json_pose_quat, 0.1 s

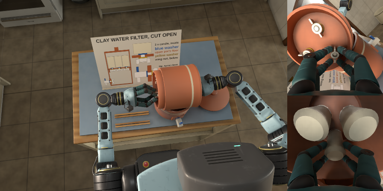R 415 -77 1030, -3 97 -24, 99 0 -10, 35, tips 18 -26 131, 19 25 131, -19 24 130, -19 -24 130. L 414 54 1031, 0 -100 -3, -58 3 -81, 9, tips 19 12 131, 19 -13 131, -19 -12 131, -19 11 130. Base. Camera 110 136 1941, 32 -4 -95, -13 -99 0
{"right": {"position": [0.415, -0.077, 1.030], "rotation": [0.463, -0.578, -0.536, -0.406], "gripper": 0.035, "thumb": [0.018, -0.026, 0.131], "index": [0.019, 0.025, 0.131], "middle": [-0.019, 0.024, 0.130], "ring": [-0.019, -0.024, 0.130]}, "left": {"position": [0.414, 0.054, 1.031], "rotation": [0.215, 0.219, -0.683, 0.663], "gripper": 0.009, "thumb": [0.019, 0.012, 0.131], "index": [0.019, -0.013, 0.131], "middle": [-0.019, -0.012, 0.131], "ring": [-0.019, 0.011, 0.130]}, "base": [0.000, 0.000, 0.000]}

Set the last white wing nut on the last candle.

{"right": {"position": [0.415, -0.077, 1.031], "gripper": 0.020, "thumb": [0.017, -0.002, 0.123], "index": [0.023, -0.010, 0.113], "middle": [-0.015, -0.010, 0.114], "ring": [-0.015, 0.010, 0.113]}, "left": {"position": [0.412, 0.066, 1.028], "rotation": [0.244, 0.268, -0.690, 0.627], "middle": [-0.019, -0.013, 0.130], "ring": [-0.019, 0.014, 0.131]}}
